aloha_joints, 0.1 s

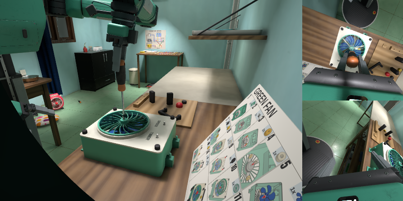R joints -21 6 -17 126 -126 91 -121, 268 -3 863, -13 81 -57, 60 52 61, 110. L joints 79 45 -80 111 94 -94 -89, 503 175 1057, -17 -8 -98, -42 91 0, 31. Torso joints 729. Base. Camera 894 -204 1153, -53 76 -37, 82 57 -1
[1.379, 0.782, -1.399, 1.937, 1.644, -1.647, -1.556, 0.28, -0.359, 0.102, -0.300, 2.196, -2.204, 1.593, -2.113, 1.00, 0.729, 0.000, 0.000, 0.000]

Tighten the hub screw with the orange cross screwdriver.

[1.374, 0.814, -1.398, 1.962, 1.634, -1.583, -1.239, 0.20, -0.360, 0.102, -0.300, 2.194, -2.204, 1.592, -2.115, 1.00, 0.730, 0.000, 0.000, 0.000]
